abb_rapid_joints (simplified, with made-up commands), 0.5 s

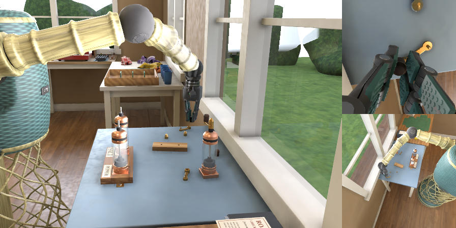R joints 107 -7 57 72 -60 -64 -5, 761 270 865, 0 0 -100, -95 30 0, 14. Torso joints 614. Base. Camera 711 -1111 1310, -3 95 -30, 100 4 1
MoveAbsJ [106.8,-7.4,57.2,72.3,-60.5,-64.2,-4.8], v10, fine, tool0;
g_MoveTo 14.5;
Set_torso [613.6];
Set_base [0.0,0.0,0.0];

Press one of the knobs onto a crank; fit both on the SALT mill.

MoveAbsJ [106.3,-3.6,61.9,79.3,-66.2,-66.4,-40.1], v80, fine, tool0;
g_MoveTo 0.3;
